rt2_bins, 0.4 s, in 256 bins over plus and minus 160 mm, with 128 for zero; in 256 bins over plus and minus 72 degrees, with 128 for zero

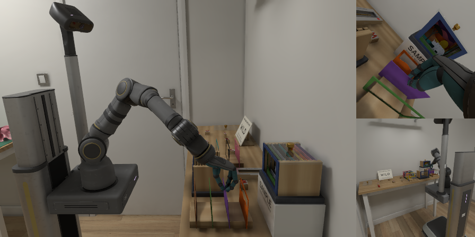R 545 -194 907, 5 0 -100, 100 -1 5, 0, tips 13 32 104, 20 43 106, 5 45 105. Base. Camera 465 -865 1296, -8 97 -24, 100 7 -5

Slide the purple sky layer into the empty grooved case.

0 128 127 152 128 128 128 255 128 128 128 128 128 128 128 128 128 128 128 128
